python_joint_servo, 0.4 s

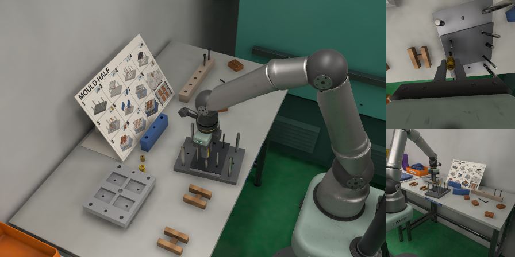R joints -20 19 -14 112 5 49 3, 489 60 977, 0 -1 -100, 1 -100 1, 19. Torso joints 510. Base. Camera 146 870 1991, 30 -63 -72, -90 -43 0
arm.servo_j([-0.342, 0.333, -0.242, 1.963, 0.091, 0.859, 0.046])
arm.gripper.move(0.019)
torso.move(0.510)
base.move(0.000, 0.000, 0.000)

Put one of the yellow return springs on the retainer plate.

arm.servo_j([-0.338, 0.351, -0.236, 1.980, 0.100, 0.826, 0.041])
arm.gripper.move(0.000)
